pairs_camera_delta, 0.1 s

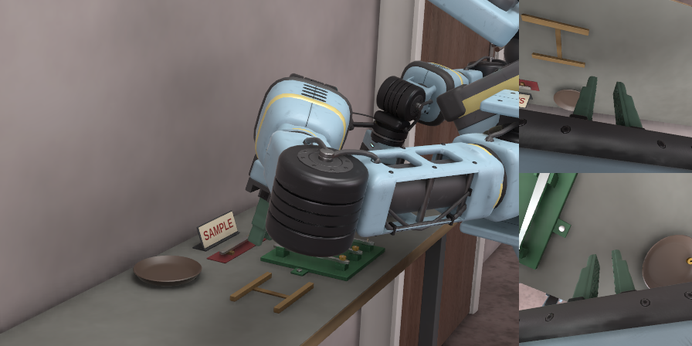R 210 47 1701, -27 90 33, -19 -39 90, 18. L 4 88 1270, -29 88 36, -50 18 -85, 24. Base. Camera 570, 3 -96 -27

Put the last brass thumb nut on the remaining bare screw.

R: position x=+5 y=-7 z=+33 rotation rx=+4.6 ry=-17.4 rz=-7.7 | L: position x=+0 y=+0 z=+0 rotation rx=-0.1 ry=+0.0 rz=+0.0 | base forward=+0 left=+0 turn_left=+0.0
